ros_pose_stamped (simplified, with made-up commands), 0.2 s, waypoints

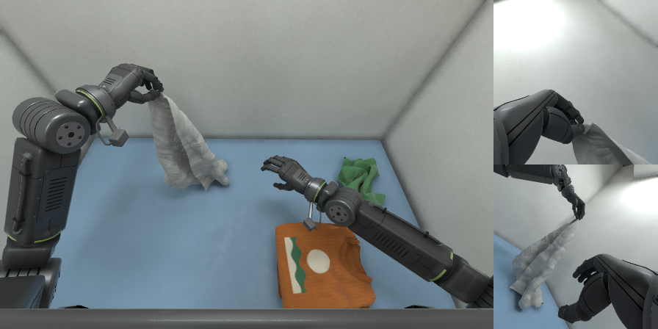R 452 -68 981, 46 53 -71, 46 54 70, 50, tips 13 8 105, 17 70 105, 3 71 105, -11 71 103, -23 72 92. L 532 197 1202, 62 -30 -73, -65 31 -69, 0, tips 13 -35 103, 18 -47 105, 4 -47 105, -11 -42 102, -23 -44 92. Base. Head 0 54. Camera 125 0 1498, 58 0 -82, 0 -100 0
right_pose: {position: {x: 0.4518, y: -0.0676, z: 0.9806}, orientation: {x: 0.320, y: 0.869, z: 0.354, w: 0.134}}
right_gripper: {position: 0.0503}
right_thumb: {thumb_x: 0.0126, thumb_y: 0.0077, thumb_z: 0.1047}
right_index: {index_x: 0.0174, index_y: 0.0704, index_z: 0.1051}
right_middle: {middle_x: 0.0034, middle_y: 0.0708, middle_z: 0.1050}
right_ring: {ring_x: -0.0107, ring_y: 0.0709, ring_z: 0.1025}
right_little: {little_x: -0.0231, little_y: 0.0725, little_z: 0.0918}
left_pose: {position: {x: 0.5316, y: 0.1972, z: 1.2017}, orientation: {x: -0.494, y: 0.786, z: -0.314, w: 0.196}}
left_gripper: {position: 0.0000}
left_thumb: {thumb_x: 0.0131, thumb_y: -0.0351, thumb_z: 0.1032}
left_index: {index_x: 0.0181, index_y: -0.0467, index_z: 0.1051}
left_middle: {middle_x: 0.0039, middle_y: -0.0470, middle_z: 0.1045}
left_ring: {ring_x: -0.0110, ring_y: -0.0421, ring_z: 0.1023}
left_little: {little_x: -0.0231, little_y: -0.0441, little_z: 0.0922}
base: {forward: 0.0000, left: 0.0000, turn_left: 0.000}
head: {pan: 0.000, tilt: 0.951}

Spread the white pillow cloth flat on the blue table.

right_pose: {position: {x: 0.4505, y: -0.0627, z: 0.9809}, orientation: {x: 0.317, y: 0.868, z: 0.357, w: 0.134}}
right_gripper: {position: 0.0506}
right_thumb: {thumb_x: 0.0126, thumb_y: 0.0071, thumb_z: 0.1043}
right_index: {index_x: 0.0174, index_y: 0.0705, index_z: 0.1050}
right_middle: {middle_x: 0.0034, middle_y: 0.0706, middle_z: 0.1048}
right_ring: {ring_x: -0.0106, ring_y: 0.0710, ring_z: 0.1025}
right_little: {little_x: -0.0238, little_y: 0.0723, little_z: 0.0915}
left_pose: {position: {x: 0.5312, y: 0.2001, z: 1.2110}, orientation: {x: -0.495, y: 0.782, z: -0.321, w: 0.201}}
left_thumb: {thumb_x: 0.0143, thumb_y: -0.0450, thumb_z: 0.0991}
left_index: {index_x: 0.0171, index_y: -0.0396, index_z: 0.1023}
left_middle: {middle_x: 0.0040, middle_y: -0.0443, middle_z: 0.1031}
left_ring: {ring_x: -0.0110, ring_y: -0.0425, ring_z: 0.1023}
left_little: {little_x: -0.0230, little_y: -0.0450, little_z: 0.0922}
base: {forward: -0.0002, left: 0.0001, turn_left: 0.000}
head: {pan: 0.005, tilt: 0.953}
